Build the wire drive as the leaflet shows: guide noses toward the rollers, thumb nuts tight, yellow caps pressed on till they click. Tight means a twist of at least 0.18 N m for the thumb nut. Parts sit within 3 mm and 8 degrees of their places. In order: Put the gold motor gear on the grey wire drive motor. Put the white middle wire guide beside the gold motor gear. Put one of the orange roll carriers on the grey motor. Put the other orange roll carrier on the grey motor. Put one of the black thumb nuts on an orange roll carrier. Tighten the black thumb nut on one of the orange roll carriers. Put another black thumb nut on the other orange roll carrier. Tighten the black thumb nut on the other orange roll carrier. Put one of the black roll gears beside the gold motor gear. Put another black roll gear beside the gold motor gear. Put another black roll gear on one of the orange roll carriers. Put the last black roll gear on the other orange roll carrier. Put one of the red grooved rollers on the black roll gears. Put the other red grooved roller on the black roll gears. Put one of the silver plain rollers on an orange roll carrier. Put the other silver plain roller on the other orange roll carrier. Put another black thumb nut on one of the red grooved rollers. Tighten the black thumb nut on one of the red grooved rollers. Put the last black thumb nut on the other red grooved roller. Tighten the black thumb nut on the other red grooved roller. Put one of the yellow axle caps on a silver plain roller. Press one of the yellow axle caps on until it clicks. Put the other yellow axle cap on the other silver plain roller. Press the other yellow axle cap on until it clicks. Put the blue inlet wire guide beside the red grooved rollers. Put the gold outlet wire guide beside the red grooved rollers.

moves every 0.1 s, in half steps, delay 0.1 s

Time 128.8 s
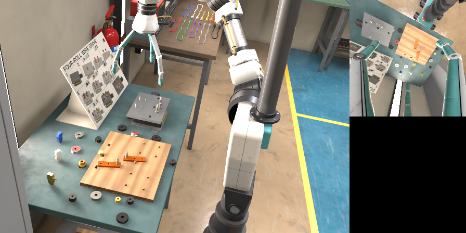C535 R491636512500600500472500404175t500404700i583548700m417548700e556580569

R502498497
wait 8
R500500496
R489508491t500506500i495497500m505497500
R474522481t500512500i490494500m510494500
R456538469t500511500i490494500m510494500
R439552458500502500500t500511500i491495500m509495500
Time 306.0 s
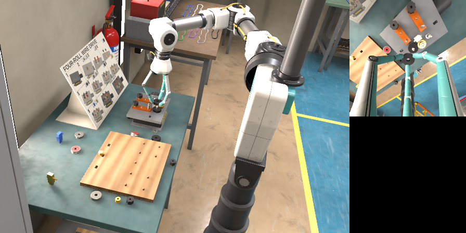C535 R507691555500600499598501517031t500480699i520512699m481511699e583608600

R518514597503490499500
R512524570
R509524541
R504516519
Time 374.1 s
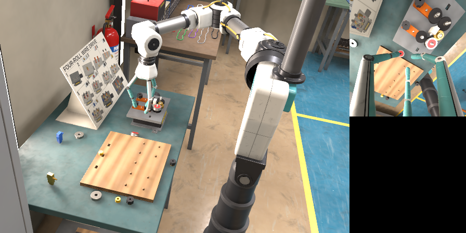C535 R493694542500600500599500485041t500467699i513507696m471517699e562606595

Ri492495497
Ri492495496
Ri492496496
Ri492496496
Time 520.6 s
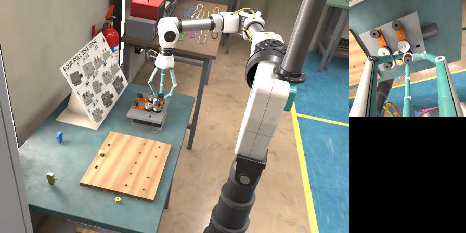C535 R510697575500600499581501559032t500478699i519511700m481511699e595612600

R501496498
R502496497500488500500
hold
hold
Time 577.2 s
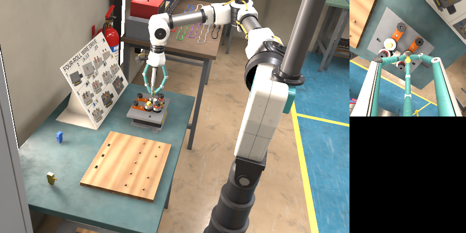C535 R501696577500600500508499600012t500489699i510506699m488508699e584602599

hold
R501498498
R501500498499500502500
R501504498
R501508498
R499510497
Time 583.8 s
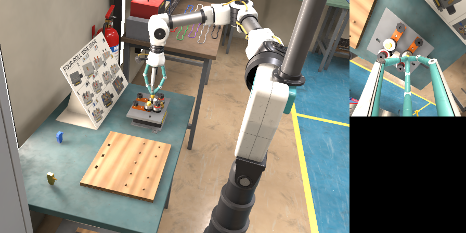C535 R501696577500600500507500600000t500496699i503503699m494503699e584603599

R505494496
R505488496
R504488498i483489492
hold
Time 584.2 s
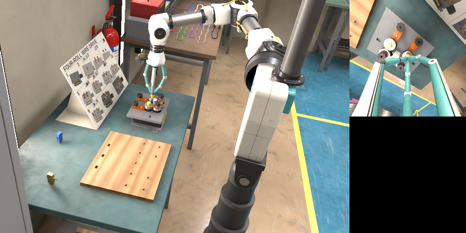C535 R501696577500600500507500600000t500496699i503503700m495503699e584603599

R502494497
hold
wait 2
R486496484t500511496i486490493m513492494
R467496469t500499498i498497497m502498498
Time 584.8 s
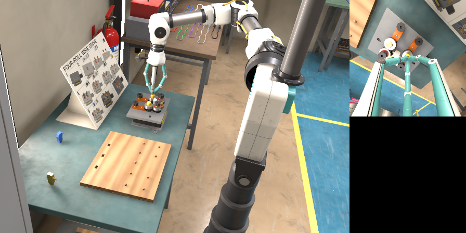C535 R501695577500600500508500600000t500496699i503504700m495503699e584603599

R442498446500504500500t500486500i511505499m491505500
R424504427500506500500t500483500i515508500m487508500
R411508409500508500500t500487501m489507501e390484472
R404510398500510500500
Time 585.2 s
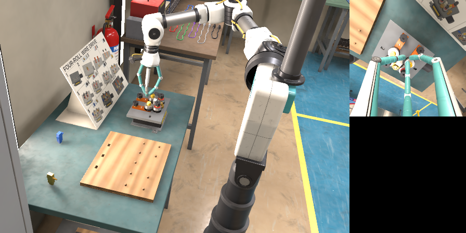C535 R494695571501600500509500600019t500483699i513508699m487507699e575601598

R403512392499510502500
R404512390501510503500t500501500i500499500
R405514389501510503500
R405514389501512503500
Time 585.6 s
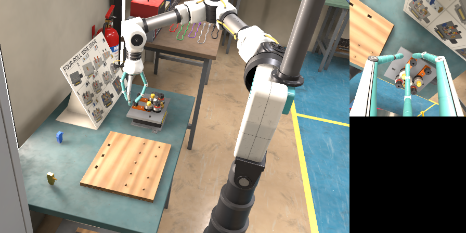C535 R477697554501600500514500599030t500479699i519511699m482510699e554599591

R404516390499512502500e388510427
R402516394499512502500
R397516398499510502500
R395520401501510503500
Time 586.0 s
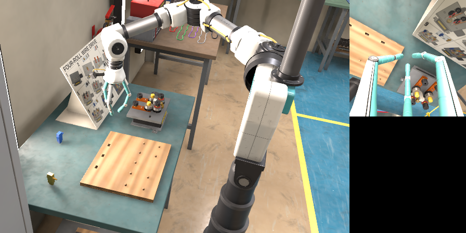C535 R461700537501600500521500598029t500479699i518510699m482510699e534600579

R388520408501510503500
R383520415501510503500
R379520426501510503500
R377520437501510503500
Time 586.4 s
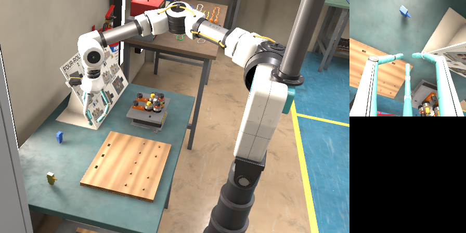C535 R443704522501600500527500596029t500479699i518510699m482510699e518605562

R381518452501510503500
R391518465501508503500
R412516478501506503500
R435514486
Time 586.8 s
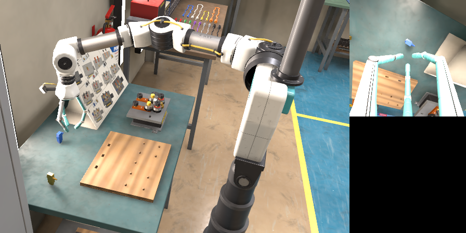C535 R423707513501600500532500595029t500479699i518510699m482510699e505614540

R462508492
hold
hold
hold
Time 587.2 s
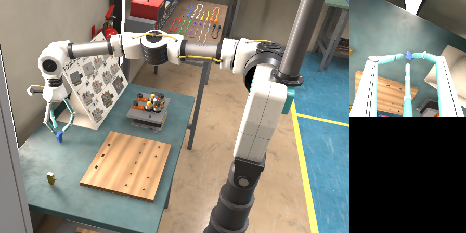C535 R414710511501600500533500594029t500479699i518510699m482510699e501620526

hold
hold
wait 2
R506496499
hold
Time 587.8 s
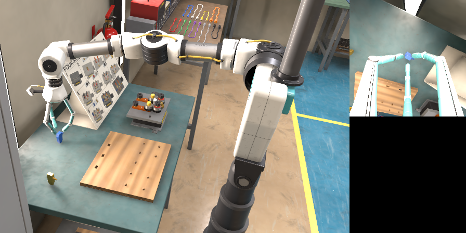C535 R414710512500600500533500594029t500479699i518510699m482510699e501620526

hold
hold
R505504496
R505512496
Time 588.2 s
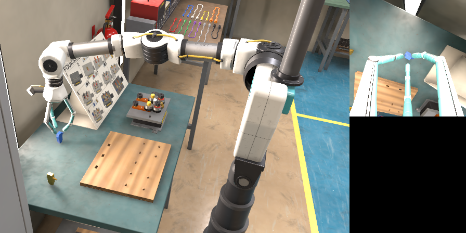C535 R414710512500600500533500594029t500479699i518510699m482510699e501620527

R507522497
R504524498500498500500
R504522498
R504516498
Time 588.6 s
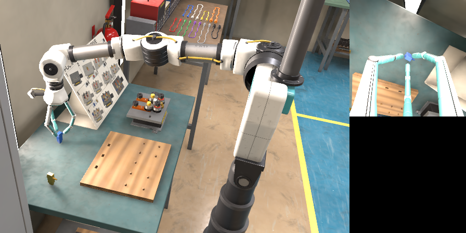C535 R414713512500600500533500594029t500479699i518510699m482510699e501622527

hold
hold
hold
hold
Rt500502500i498499500m501499500
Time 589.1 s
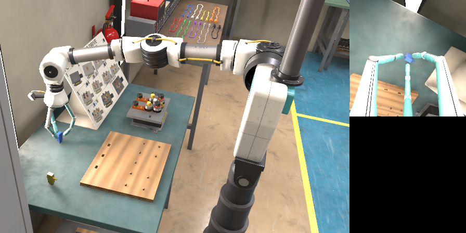C535 R414715512500600500532500595029t500479699i518510699m482510699e501623526

Rt500504500i496498500m503498500
Rt500504500i496498500
Rt500504500i496498500m503498500
Rt500504500i496498500m503498500
Rt500504500i496498500m503498500
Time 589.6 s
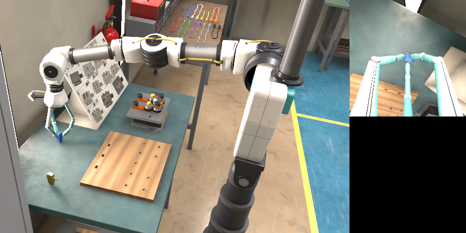C535 R414715512500600500532500595020t500484699i514508699m485508699e501623526

Rt500504500i496498500m503498500
Rt500504500i496498500m504498500
Rt500502499i496498499m503499499
Rt500506498i491495496m509495497
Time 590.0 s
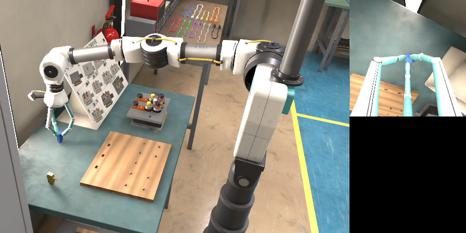C535 R414715512500600500532500595013t500489700i511506700m488507700e501623526

Rt500510496i485491493m514492494
Rt500511496i485491493m515492494
hold
Ri485492494m515493494
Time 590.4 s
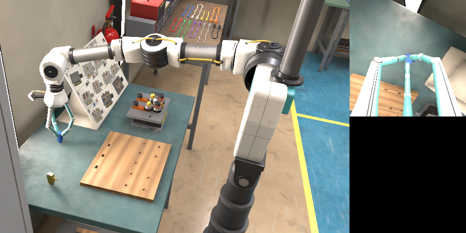C535 R414715512500600500532500595010t500490699i510505699m489506699e501623526

hold
hold
R510478499
R519460503
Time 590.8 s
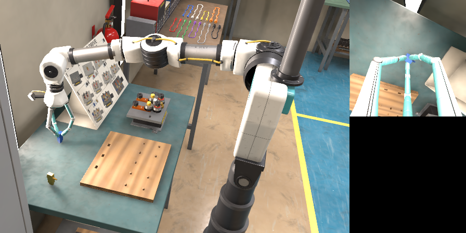C535 R414715512500600500532500595010t500490698i510505699m489506699e501623526

R544440517500498500500
R574434529501496498500
R603436540501494498500e552424636
R620444547501494498500e568426637
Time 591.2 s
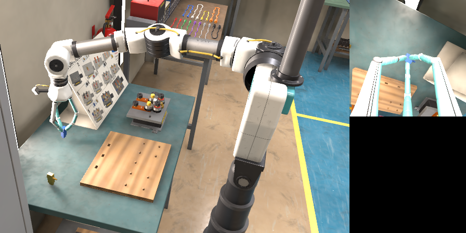C535 R420708514500600500532500595010t500490698i510505699m489506699e504615538

R629452550499494497500
R633458553499494497500
R636464552500492496500
R636470552500492496500t500509497i485493494
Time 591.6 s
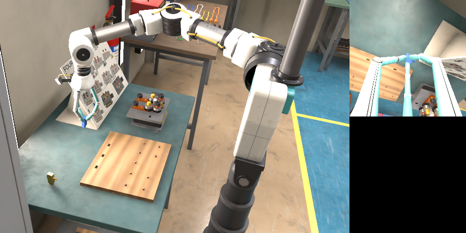C535 R442699523499600501528499596010t500490698i510505699m489506699e521601565

R636474552500492496500
R634478554500494496500e601474587
R636480555500494496500
R636482555500494496500
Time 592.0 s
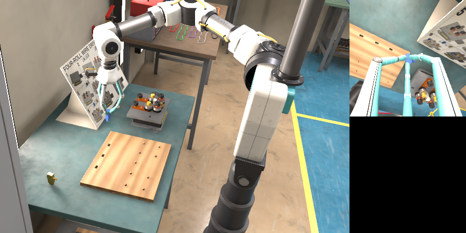C535 R461695531500600501524499597010t500490698i510505699m489506699e533598577

R637488553500492496500
R633492553500492496500
R623498546
R609504542502494497500
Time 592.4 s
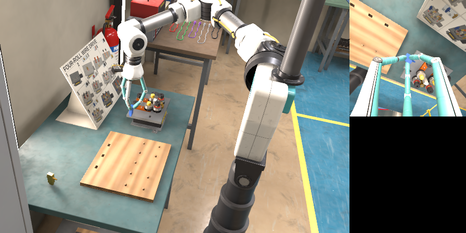C535 R486693542501600501520498598010t500490698i510505699m489506699e557596592

R585512531
R560518522e558508521
R534514510i484494494m516494494
hold
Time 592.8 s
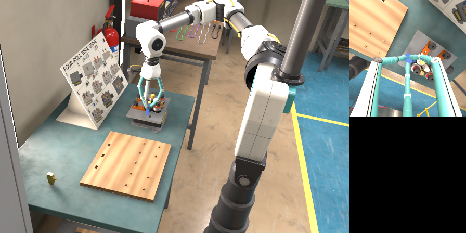C535 R499695547502600502518498598010t500490698i510505699m489506699e566598595

hold
hold
hold
hold
hold
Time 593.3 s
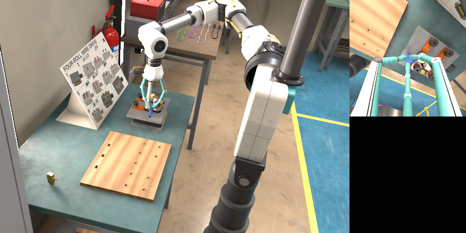C535 R501696548503600502517497598010t500490698i510506699m489506699e568598596

R499498497
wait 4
R499498497
R499498497503500499500
R498500496
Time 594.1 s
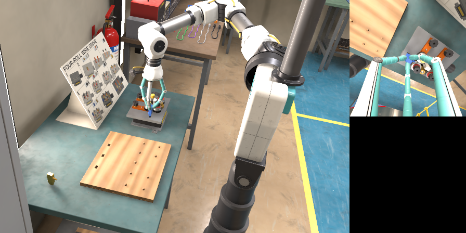C535 R500696548503600502517497598010t500490698i510506699m489506699e567598596

R500504496
R500508496
R502510497
R502510497
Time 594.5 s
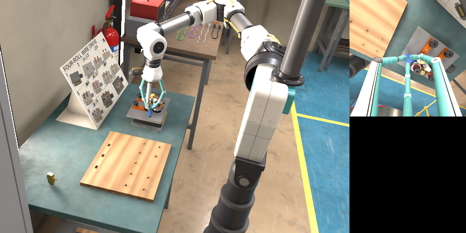C535 R500697548503600503517496598010t500490698i510506699m489506699e566598595

R502510497
R502512497
R501516498t500507498m517493494
R501498498
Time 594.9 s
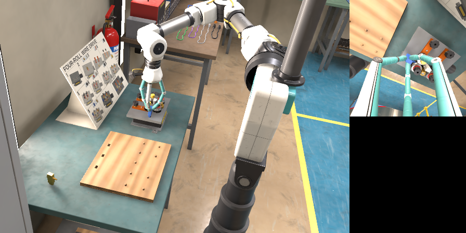C535 R500698547503600504517496598009t500491698i509506699m489507699e566598595

hold
hold
Ri483494493m518494493
hold
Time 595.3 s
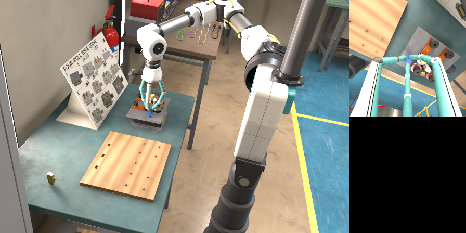C535 R500698548503600503517496598009t500491698i509506699m489506699e566598595

hold
R502496497
R502494497
R501490498
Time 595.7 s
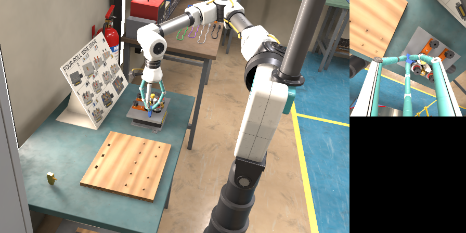C535 R500698548503600503517496598009t500491698i509506699m489506699e566598595

R501486498
hold
hold
hold
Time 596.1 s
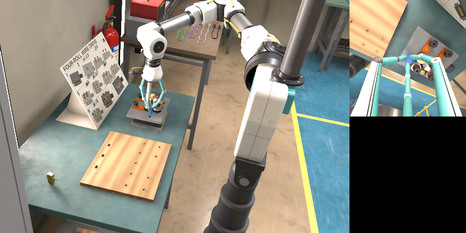C535 R500697548503600503517496598009t500491698i509506699m489506699e566598595

hold
R502498497
R503498495496502502500
R505500496t500505498m519494492
R504504498
R504508498m518495493
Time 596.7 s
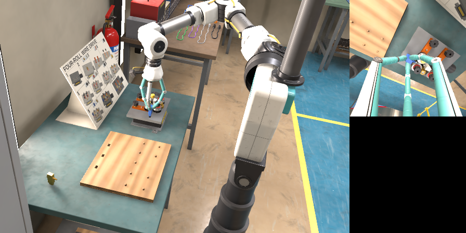C535 R500697547502600502518498598009t500491698i510506699m489506699e567598596

R501510498
R500510496
R500510496
R502510497
